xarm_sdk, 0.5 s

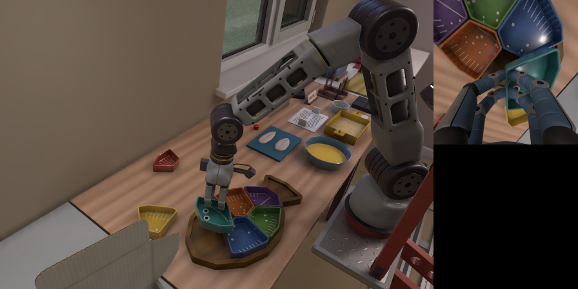R 651 337 95, -1 3 -100, -45 89 3, 0, tips 18 -5 145, 18 8 146, -18 8 146, -18 -6 146. Base. Camera 301 889 752, 45 -68 -58, -79 -60 8
arm.set_servo_cartesian([651.1, 337.4, 94.6, 178.2, 0.3, -153.5])
arm.set_gripper_position(0)
arm.move_thumb(18.2, -5.4, 145.3)
arm.move_index(18.4, 7.7, 146.1)
arm.move_middle(-18.4, 7.5, 146.2)
arm.move_ring(-18.4, -5.9, 145.8)
base.move(0.0, 0.0, 0.0)

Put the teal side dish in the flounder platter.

arm.set_servo_cartesian([632.7, 381.3, 91.2, 178.0, 0.6, -152.5])
arm.move_thumb(18.2, 23.2, 124.9)
arm.move_index(18.4, -36.5, 110.9)
arm.move_middle(-18.4, -34.4, 112.6)
arm.move_ring(-18.4, 37.0, 111.2)
base.move(0.0, -0.3, 0.0)
